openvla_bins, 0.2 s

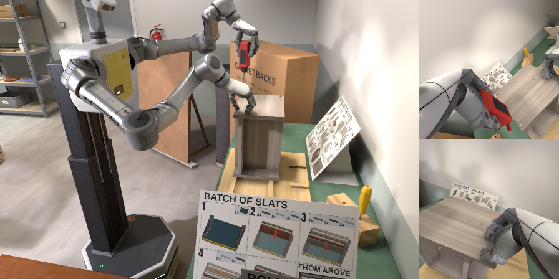R 133 -131 1202, 14 68 72, 97 6 -24, 24, tips 15 31 134, 24 70 136, 7 71 135, -11 72 131. L 170 -380 1318, 9 89 44, -91 -11 40, 35, tips 12 -10 136, 25 -61 136, 4 -63 138, -12 -52 131. Base. Camera 1509, -3 -89 -45

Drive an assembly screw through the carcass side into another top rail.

128 128 128 128 128 128 58 128 128 128 128 128 128 128 128 128 128 129 128 128 128 128 128 128 128 51 128 128 128 128 128 128 128 128 128 128 128 128 128 128 128
